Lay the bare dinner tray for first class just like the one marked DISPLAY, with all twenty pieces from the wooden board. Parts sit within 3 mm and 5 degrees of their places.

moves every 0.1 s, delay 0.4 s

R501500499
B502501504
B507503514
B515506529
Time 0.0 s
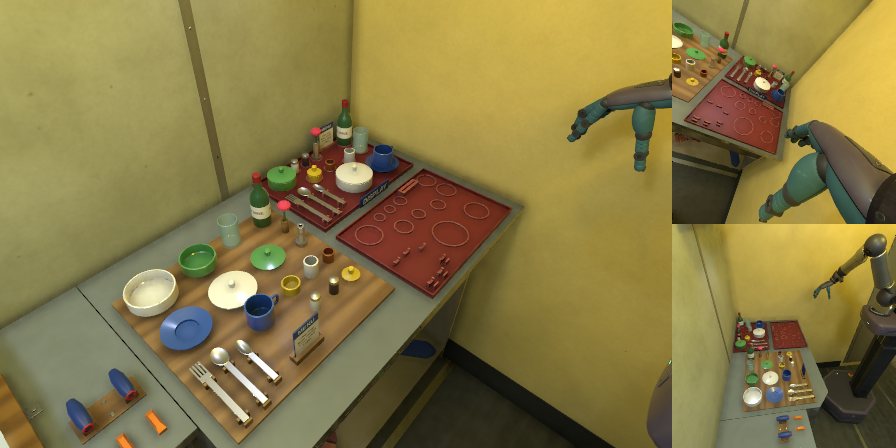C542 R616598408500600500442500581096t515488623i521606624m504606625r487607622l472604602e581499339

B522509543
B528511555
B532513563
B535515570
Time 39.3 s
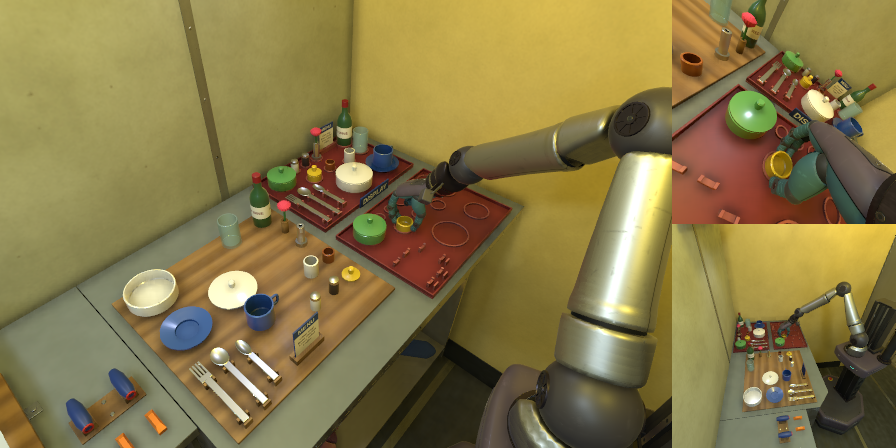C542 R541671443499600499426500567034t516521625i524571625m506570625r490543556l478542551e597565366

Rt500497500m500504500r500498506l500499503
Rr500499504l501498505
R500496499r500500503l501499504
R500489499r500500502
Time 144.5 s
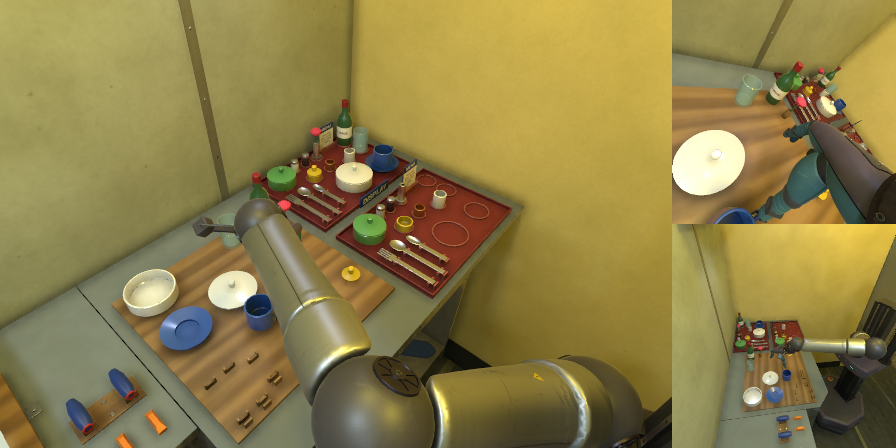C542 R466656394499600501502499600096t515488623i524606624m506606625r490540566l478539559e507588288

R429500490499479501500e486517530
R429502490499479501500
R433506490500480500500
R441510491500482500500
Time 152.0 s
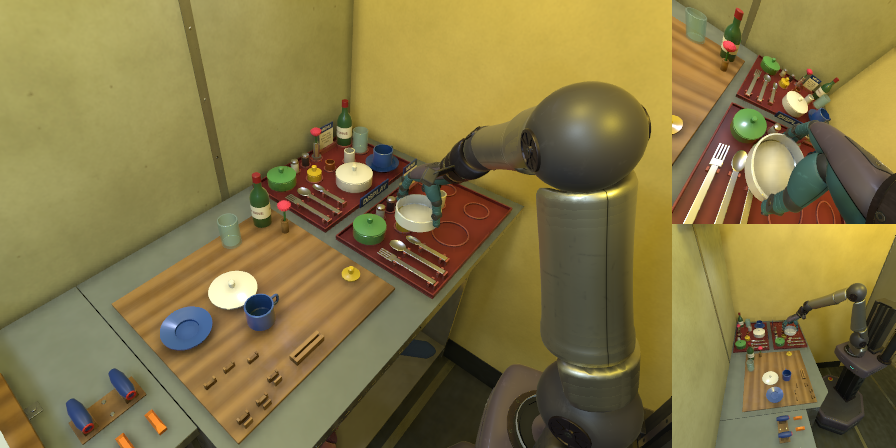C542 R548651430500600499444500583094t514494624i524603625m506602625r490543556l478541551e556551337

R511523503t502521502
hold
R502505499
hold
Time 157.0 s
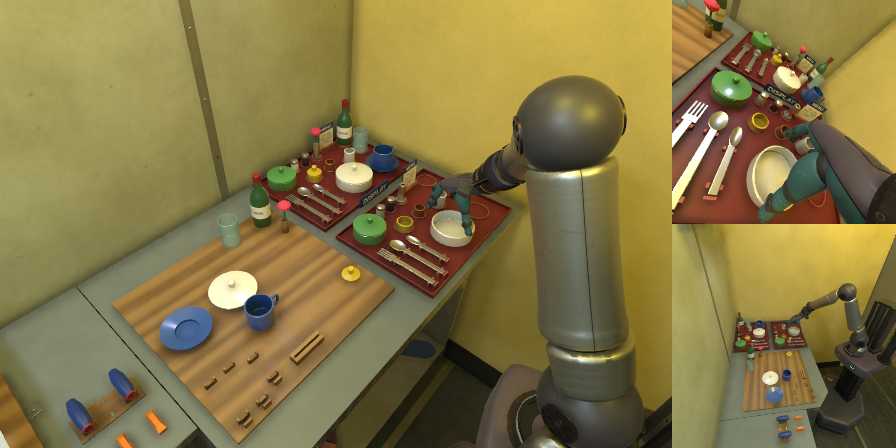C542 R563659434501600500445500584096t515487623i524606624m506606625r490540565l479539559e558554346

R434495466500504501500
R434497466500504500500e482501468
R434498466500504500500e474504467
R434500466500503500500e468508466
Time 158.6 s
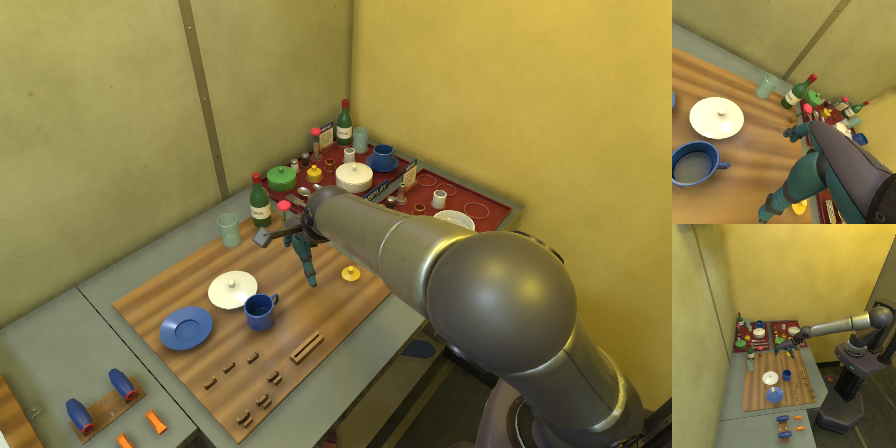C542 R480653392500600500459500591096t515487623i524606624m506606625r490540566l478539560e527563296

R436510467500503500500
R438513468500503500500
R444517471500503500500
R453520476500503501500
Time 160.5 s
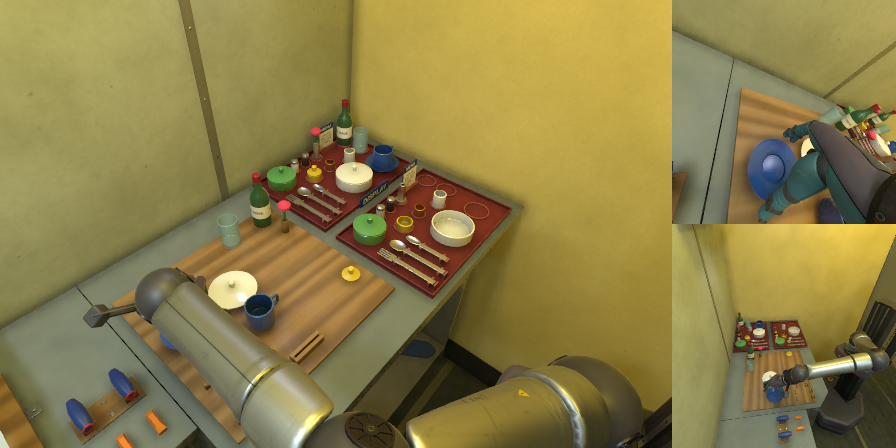C542 R430666366500600500468500595096t515487623i524606624m506606625r490540566l478539560e505598280

R501502501
R501505501
R501510501
R501511501
R502509500
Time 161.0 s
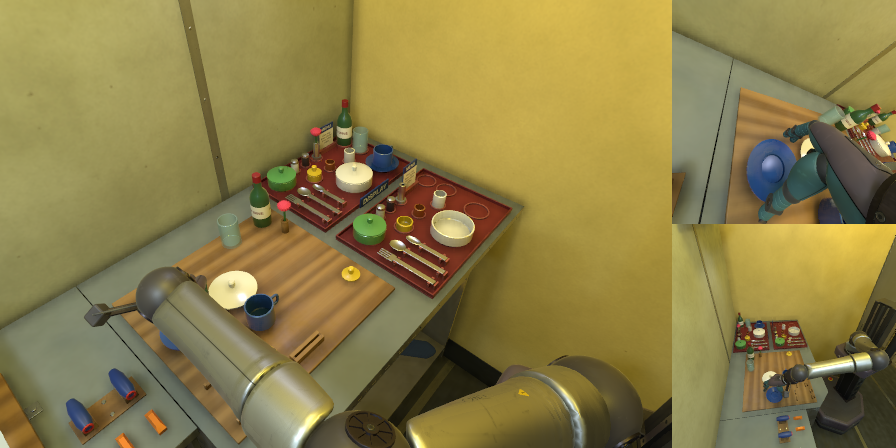C542 R430666366500600500468500595096t515487623i524606624m506606625r490540566l478539560e505598280

hold
hold
R501500500
hold
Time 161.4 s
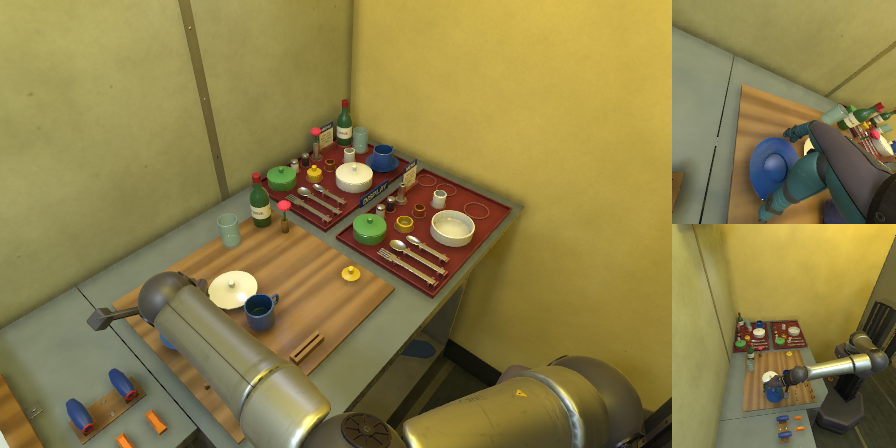C542 R430670366500600500468500595096t515487623i524606624m506606625r490540566l478539560e504599280

hold
Rt500508502i500495501m500495500
R501499501
Rt500507501i500493501m500495500
Rt499500500i500498500m500495500
Ri500499500m500495500
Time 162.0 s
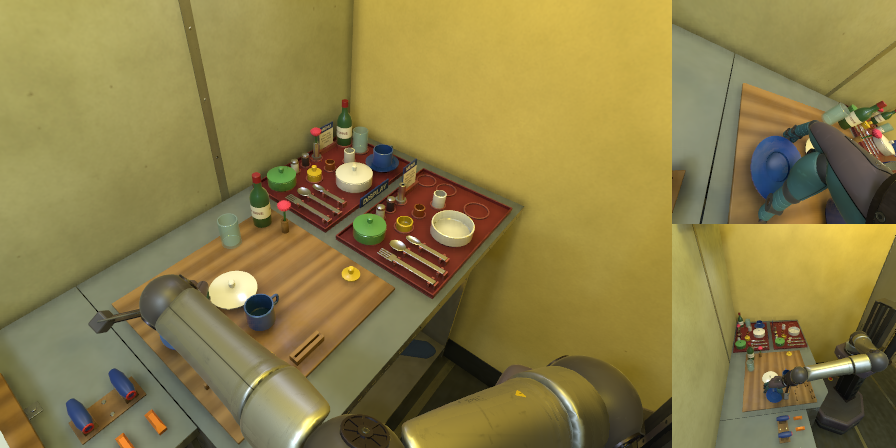C542 R430670366500600500468500595096t515487623i524606624m506606625r490540566l478539560e504600280

Rt500500501i500499500m501500500
Rt500507502i500496501m500499500r500500499l501500499
Rt501513503i499494501m500496500r500500497l501500497
Rt500516503i499492502m500493500
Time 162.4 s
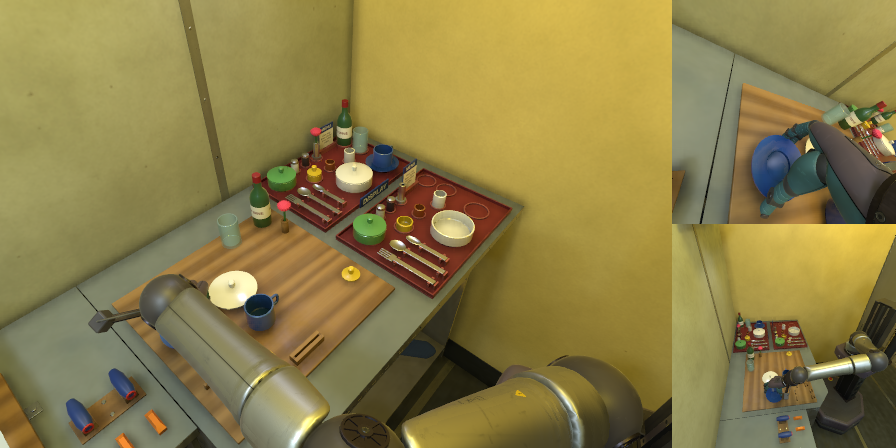C542 R430670366500600500468500595094t515492623i524600625m506600625r490540566l478539560e504600280

Rt500514503i499491502r500500497l501500497
Rt500514502i499490501m500492500r500500497l501500497
hold
Rr500500497l500500498
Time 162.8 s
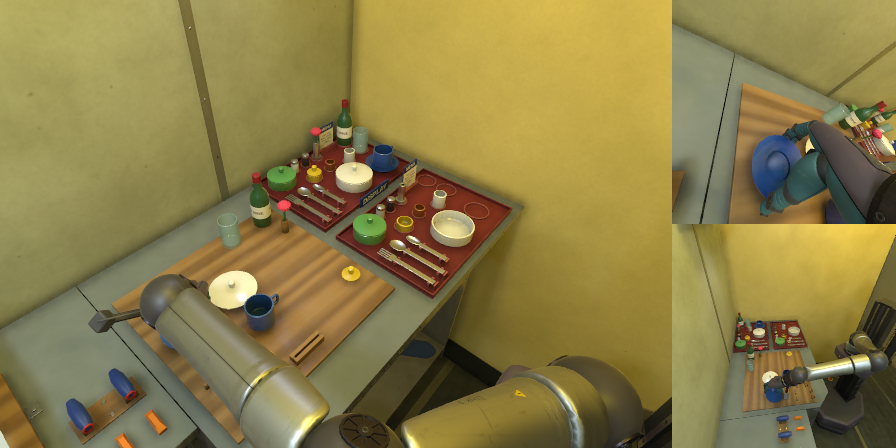C542 R430670366500600500468500595091t515494625i524600625m506599625r490540565l479539559e504600280

hold
Ri500492502m500494501r500501497l500501498
hold
hold
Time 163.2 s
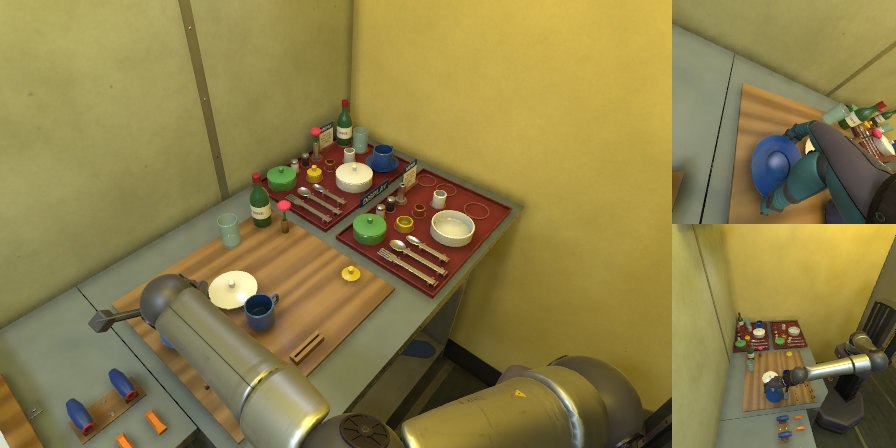C542 R430670366500600500468500595089t515494625i524598625m506598625r490540561l480539555e504600280

Rr499501498l500501499
R501495501e499502500
R502489501e501498500
R507479503i499491501r500502499l500501499e504492499
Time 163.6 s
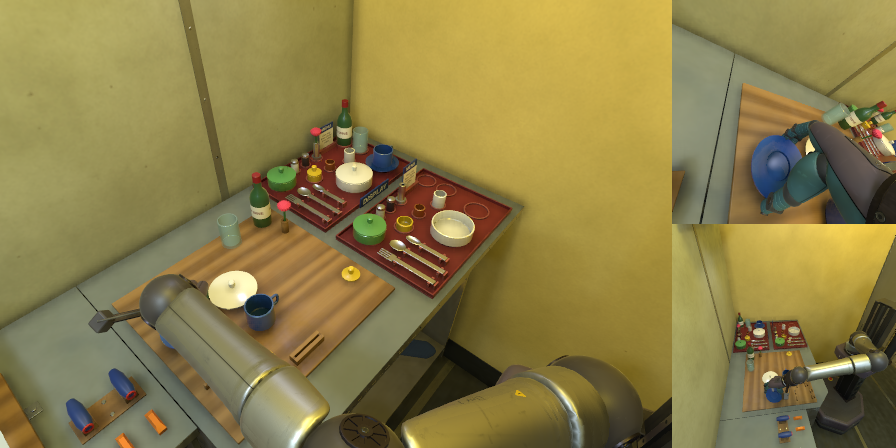C542 R430670366500600500468500595089t515494625i524599626m506598626r491541558l479540552e504600280

R515468508
R527463515
R540464523
R551469529
R558476533500501499500
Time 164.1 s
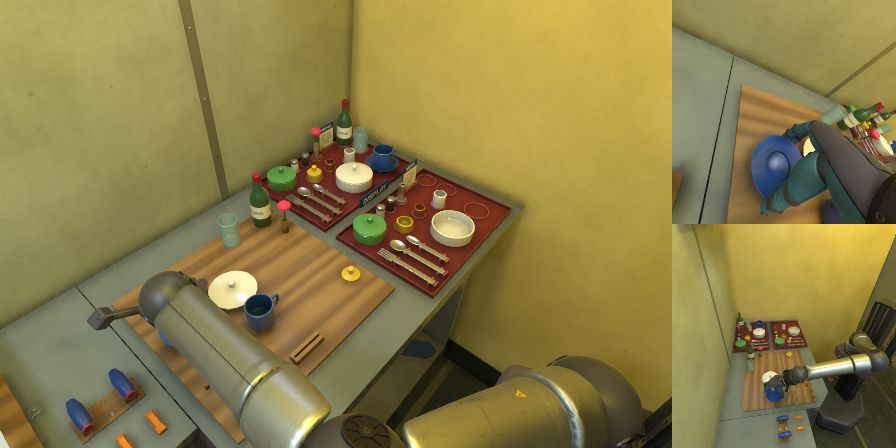C542 R430668366500600500468500595089t515494625i524598626m506598626r490542556l478541551e505599280

R562482535e519466511
R564487536e519468514
R565489537e519468517
R565491537500501500500
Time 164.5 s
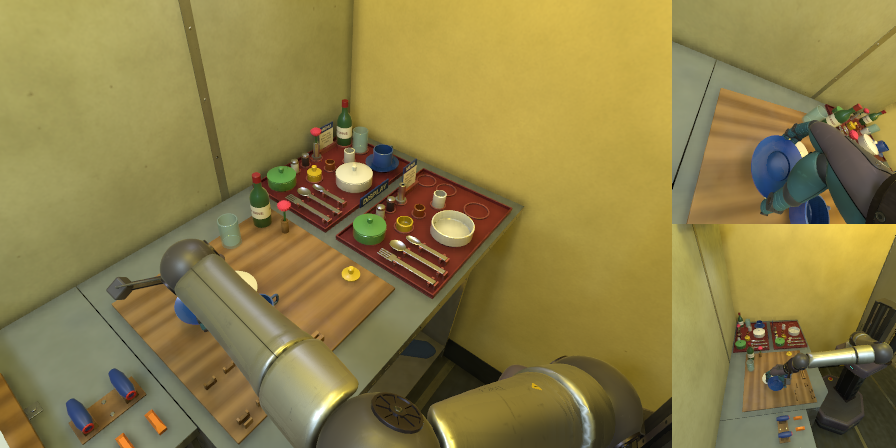C542 R440657372500600500468500595089t515494625i524598625m506598626r490543556l478542551e509589281

R565493537
R565495537
R565496536
R565496536
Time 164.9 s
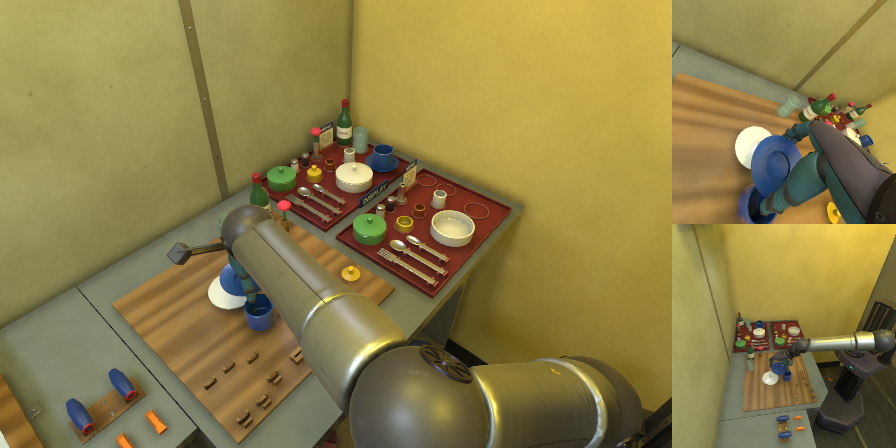C542 R460652384500600500468500595089t515494625i524598625m506598626r490543556l478542551e516578285

R565497536500501500500
R565497537e526475537
R565498537e527478538
R565498537
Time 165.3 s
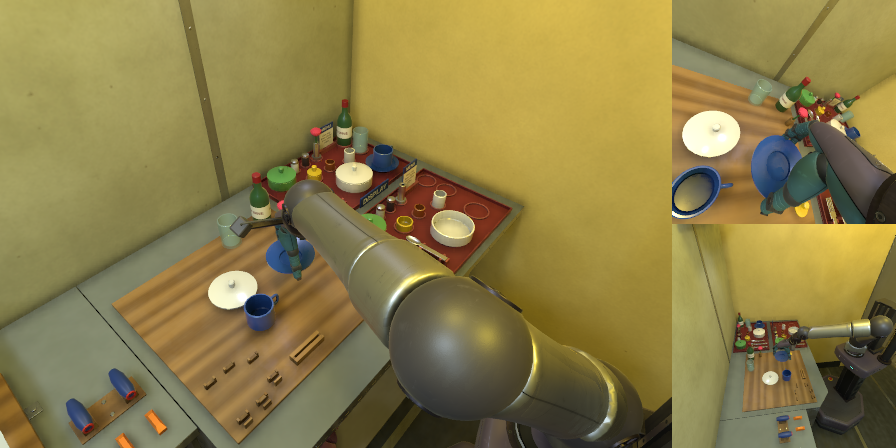C542 R480650396500600500469500595089t515494625i524598625m506598626r490543556l478542551e523567294

R565499536
R565499536500501500500
R565500536
R565500536
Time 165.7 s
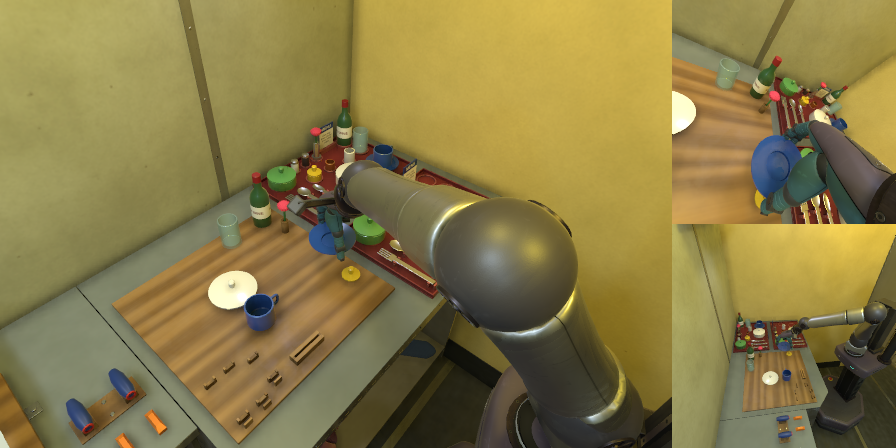C542 R500649407500600500470500595089t515494625i524598625m506598626r490543556l478542551e532558306

R565501536e524496538
R565501536
R565503536t501513503m501494500
R565503536
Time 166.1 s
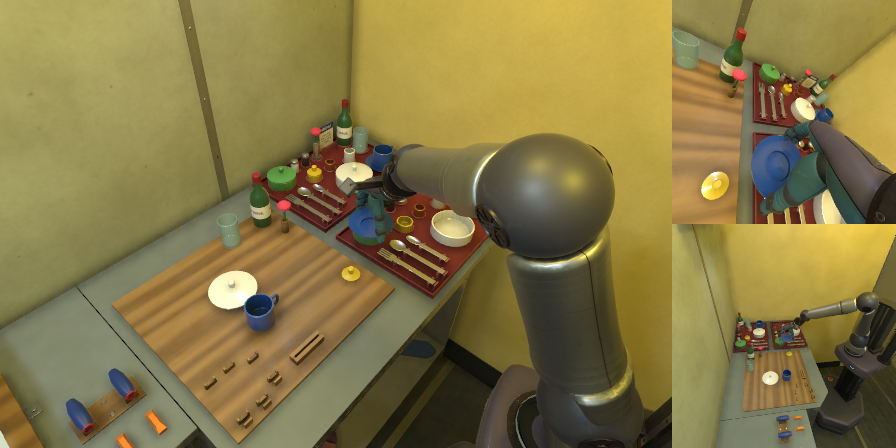C542 R523649420500600500470500595089t515494625i524598625m506598626r490543556l478542551e544552322

R565504536500501500500
R565505536
R565507536
R564510536501501500500e514516546
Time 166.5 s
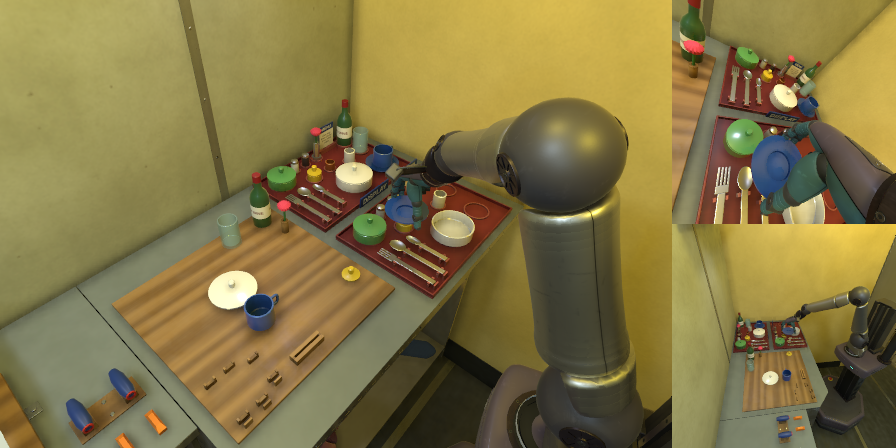C542 R541650431500600500470500596090t515493625i524598625m506598626r490543556l478542551e549552331

R563514535
R562518534
R556524530
R546530525
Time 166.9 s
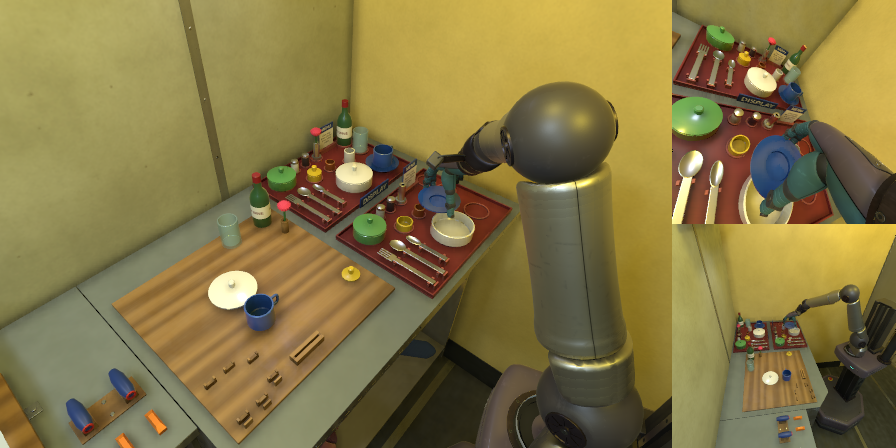C542 R561652443500600499471501596090t515493625i524598625m506597626r490543556l478542551e554554344

R533532517
R519530510
R510522504
hold
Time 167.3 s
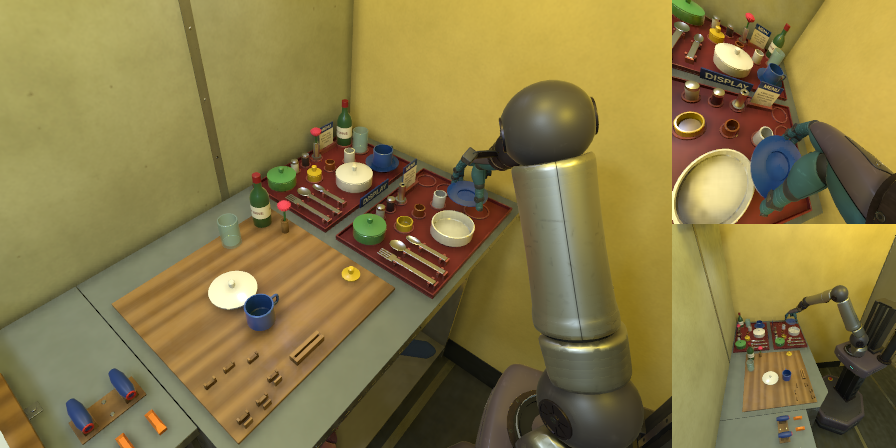C542 R581657454500600500472500596090t515493625i524598625m506597626r490543556l478542551e560561360

R501505499
hold
hold
hold
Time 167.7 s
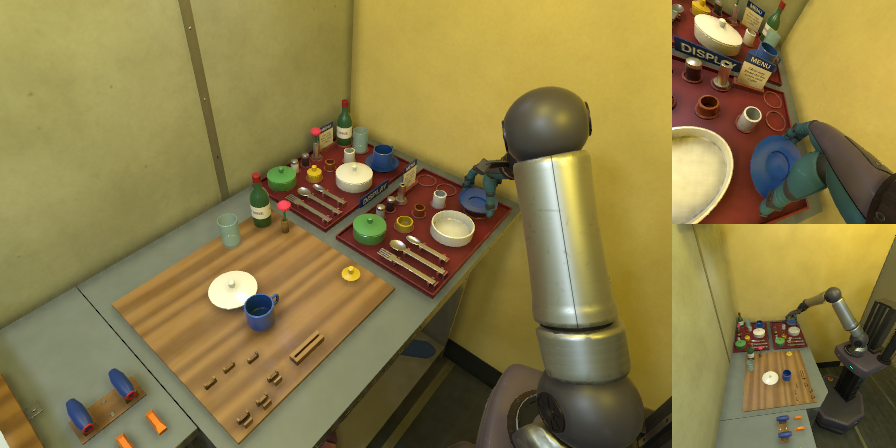C542 R589667459500600500472500596090t515493625i524598625m506597626r490543556l478542551e565567369

hold
hold
R500499498
R499499497
hold
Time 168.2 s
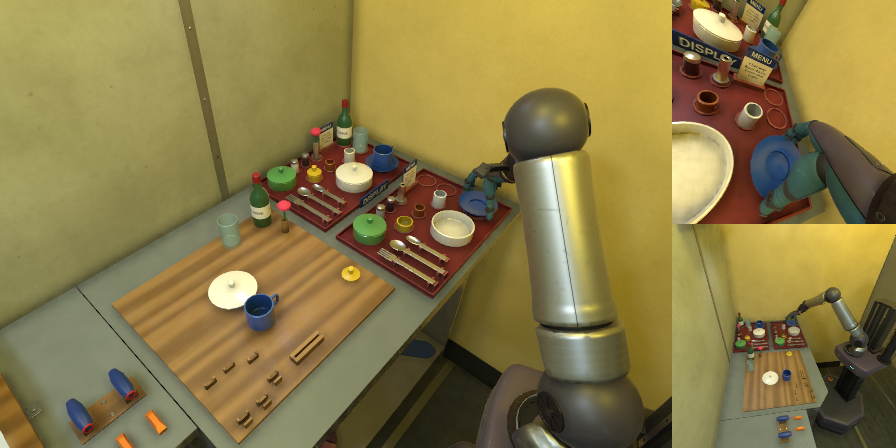C542 R589669459500600500472500596090t515493625i524598625m506597626r490543556l478542551e565567370

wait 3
R501498499497500501500
R502499499495500501500
R502500499
R501502499
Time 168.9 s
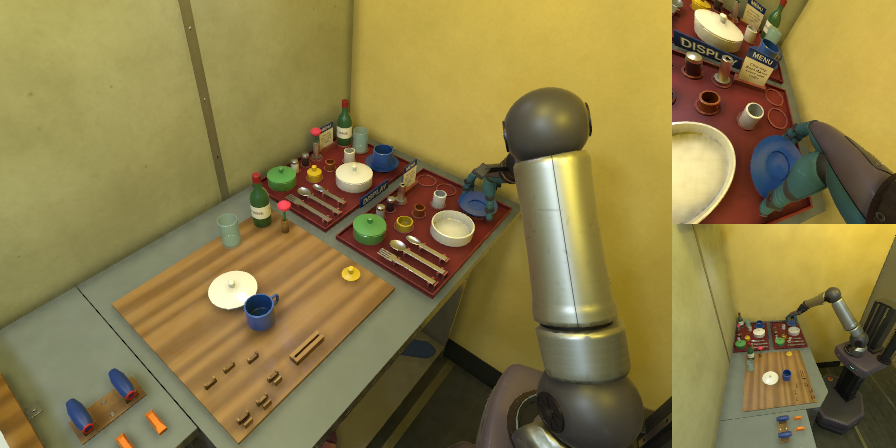C542 R589669458500600500472500596090t515493625i524598625m506597626r490543556l478542551e565567369

R500504499
R500506499
R500506499
R500505499
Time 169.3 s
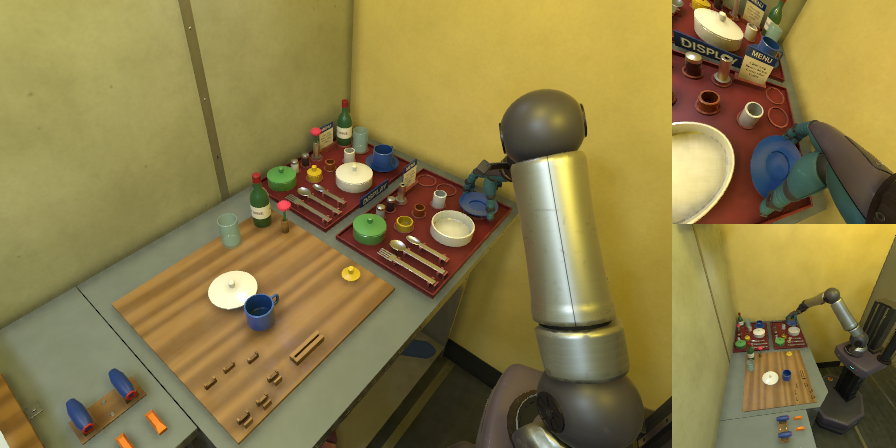C542 R590669458499600496472504596090t515493625i524598625m506597626r490543556l478542551e565568370

hold
hold
hold
Rt500506502i499496501m500497500
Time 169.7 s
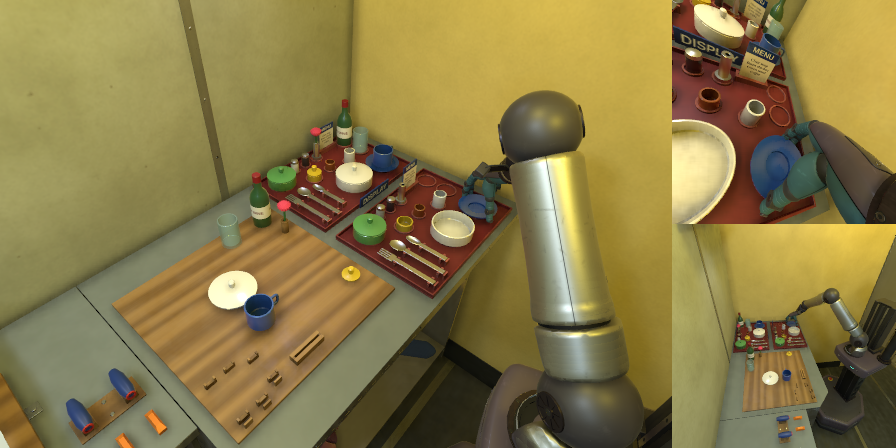C542 R589671458499600496472504596090t515493625i524598625m506597626r490543556l478542551e565569372

Rt500499500i500499500m500500501
Rt500498499i500502500m500502500
Rt500498499i500504500m500504500
Rt500498500i500507499m500508500r500499502l500499501
Rt500498500m500507500r500496504l501498505
Rm500504499r500499505l500499504
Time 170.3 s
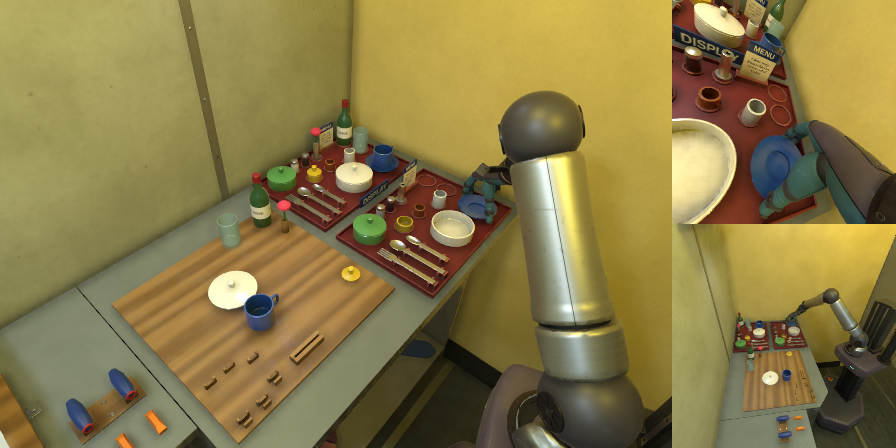C542 R589671458499600496472504596092t515491624i524599625m506598626r490543556l478542551e565569372

Rr500499503l501498504
Rr500501504l500499504
Rl501499504
Rr500501503
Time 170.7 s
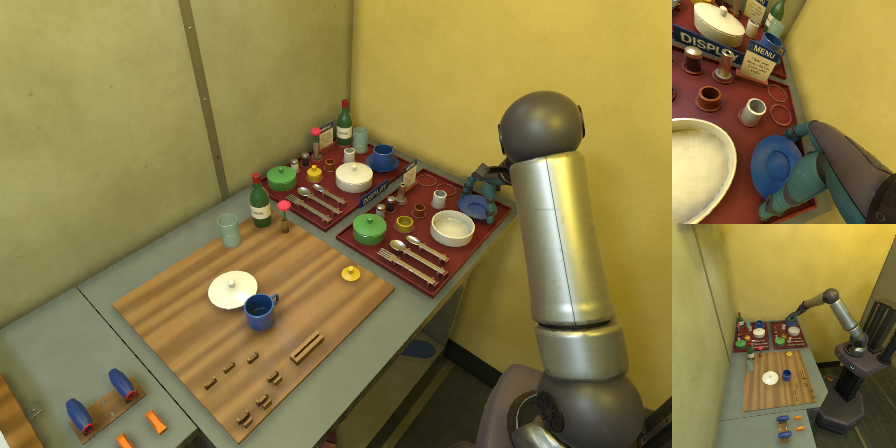C542 R589671458499600496472504596096t515489623i524606624m506606626r490541559l478540554e565569372

Rr500500502
hold
Rr500499501
hold
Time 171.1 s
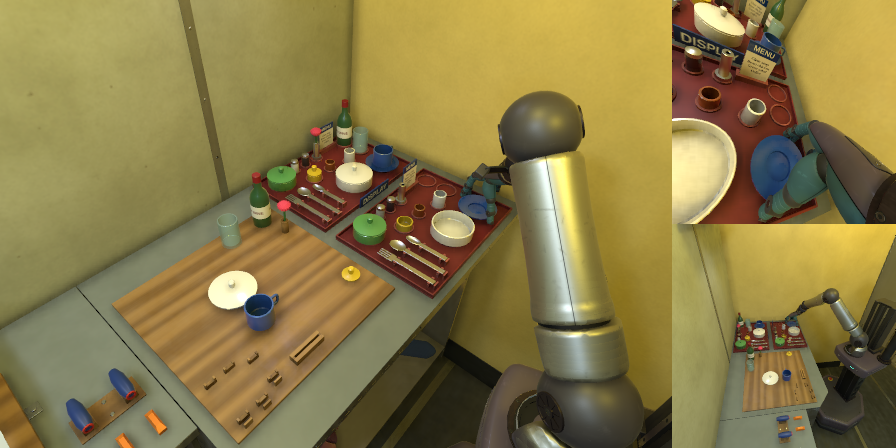C542 R589671458499600496472504596096t515488623i524606624m506606625r490542564l479539559e565569372

Rr500499501
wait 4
R501498499
R501496499
R501492499
R500488499
R500487498e495497495
R500488498
R500492499
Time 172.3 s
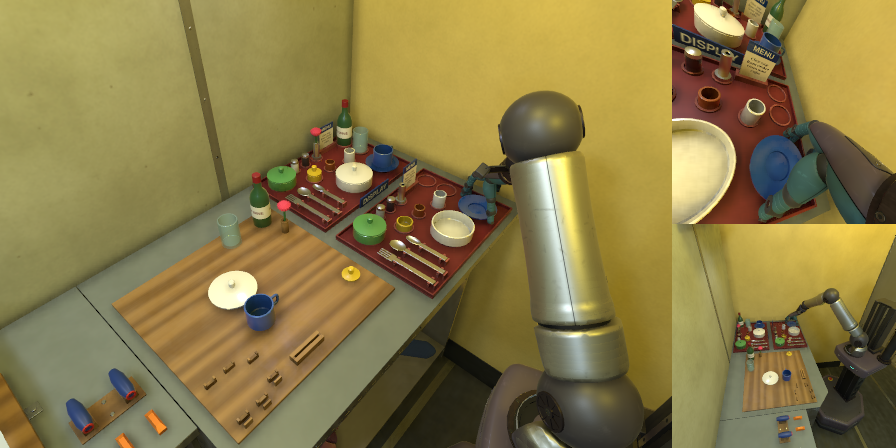C542 R590671458499600496472504596096t515488623i524606624m506606625r490540566l479539559e565569372

hold
hold
R500498499
hold
